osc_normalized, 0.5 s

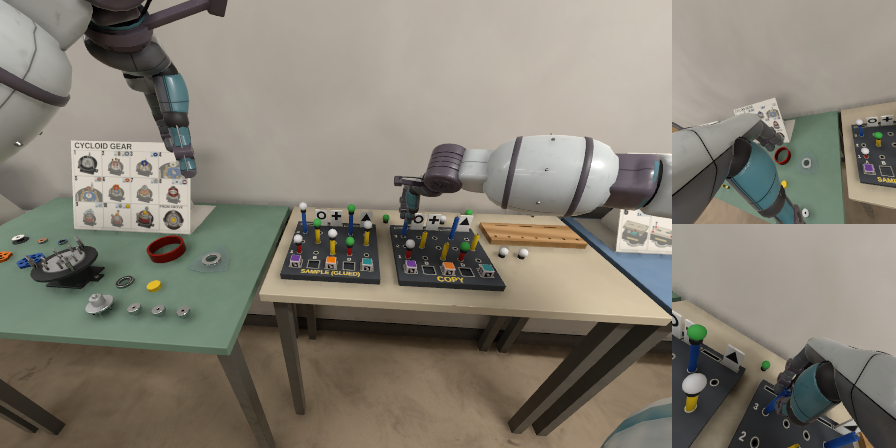R 702 -576 920, 10 -2 -100, 82 -56 9, 0, tips 21 47 153, 34 70 155, 9 65 154. L 717 -41 1208, 0 0 -100, -100 0 0, 119, tips 22 14 152, 30 -130 154, 6 -130 154. Base. Camera 229 -45 1351, 71 -42 -56, -50 -86 0

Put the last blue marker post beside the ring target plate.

[0.003, 0.001, -0.053, -0.013, 0.007, 0.000, 1.00, 0.000, 0.000, 0.000, 0.000, 0.000, 0.000, 0.000, 0.000, 0.000, 0.000, 0.000, 0.000, 0.000, 0.000, 0.000, -1.00, 0.000, 0.000, 0.000, 0.000, 0.000, 0.000, 0.000, 0.000, 0.000, 0.000, 0.000, 0.000]
